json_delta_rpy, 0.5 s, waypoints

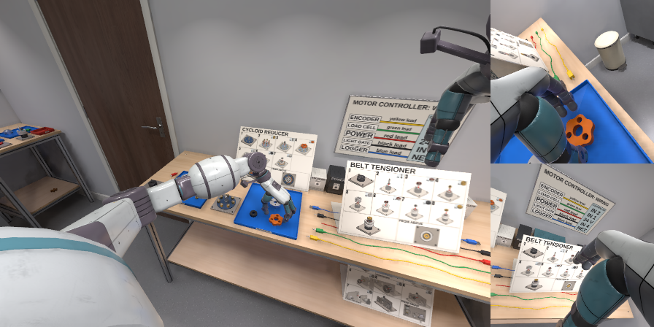R 694 0 483, 0 0 -100, 100 0 0, 119, tips 21 -13 152, 30 130 154, 6 130 155. L 684 349 43, 0 0 -100, -31 95 0, 64, tips 21 -16 153, 34 -100 154, 9 -100 155. Camera 155 59 663, 64 56 -53, 66 -75 0

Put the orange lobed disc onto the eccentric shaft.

{"right": {"position": {"x": 0.1, "y": -0.1, "z": 0.0}}, "left": {"position": {"x": 1.9, "y": -3.6, "z": -5.0}, "rotation": {"roll": 0.0, "pitch": 0.0, "yaw": -0.5}, "grip": 0.54, "thumb": {"thumb_x": 0.1, "thumb_y": 0.1, "thumb_z": 0.0}, "index": {"index_x": 0.0, "index_y": 0.6, "index_z": 0.0}, "middle": {"middle_x": 0.0, "middle_y": 0.8, "middle_z": 0.0}}}
